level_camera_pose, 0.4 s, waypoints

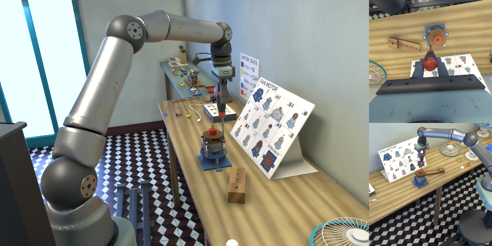R 114 335 1037, 1 100 0, -15 0 99, 31. Base. Camera 610, -2 38 93, 100 7 0
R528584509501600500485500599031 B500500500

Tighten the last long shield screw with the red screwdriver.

R529585510500600500547500588022
